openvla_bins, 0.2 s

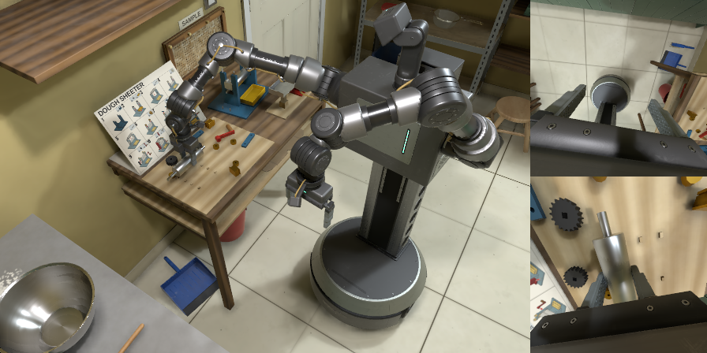R -301 -67 1648, 5 68 73, 83 39 -41, 43. L 117 94 1115, 5 68 73, -75 -46 48, 110. Base. Camera 1213, -5 -68 -73

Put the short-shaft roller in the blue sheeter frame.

132 93 117 128 128 128 76 128 128 128 128 128 128 255 128 128 128
